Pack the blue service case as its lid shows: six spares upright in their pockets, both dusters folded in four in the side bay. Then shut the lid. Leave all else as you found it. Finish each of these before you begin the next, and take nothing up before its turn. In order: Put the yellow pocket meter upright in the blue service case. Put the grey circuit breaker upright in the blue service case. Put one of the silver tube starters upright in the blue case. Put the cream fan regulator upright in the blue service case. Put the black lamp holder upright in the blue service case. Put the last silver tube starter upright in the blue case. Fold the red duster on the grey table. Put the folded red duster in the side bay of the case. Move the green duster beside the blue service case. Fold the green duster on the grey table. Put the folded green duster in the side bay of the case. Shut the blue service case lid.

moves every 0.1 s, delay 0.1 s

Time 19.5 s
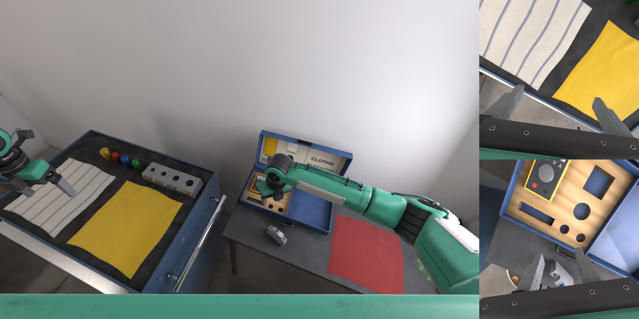C549 R529679348500600501594499534049e609615300 L361628328499600500600501501110e336562238 E500549

R512507448499470500500
R509513460499477500500
R506521478499489500500
R503519492499497500500
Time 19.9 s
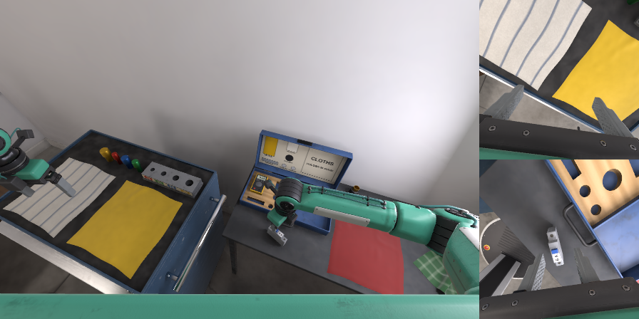C549 R533680329500600501574499567046e619613293 L361628328499600500600501501110e336562238 E500549

R501510497
hold
hold
hold
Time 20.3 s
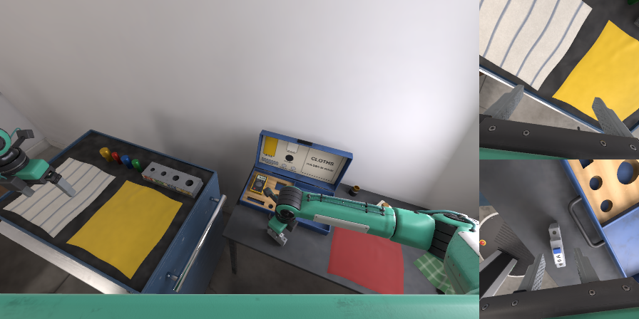C549 R534687325500600500570500571046e619615292 L360628328499600500600501501110e336562238 E500549

R499508498
R498516497
R498520497
R499519498
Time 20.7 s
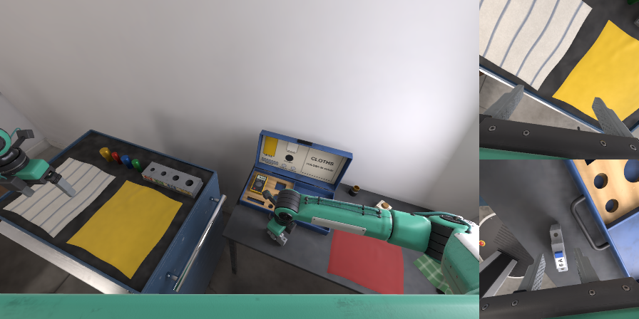C549 R533691325500600500570500571046e618616291 L361628328499600500600501501110e336562238 E500549

R499516498
R501512499
R501506499
hold
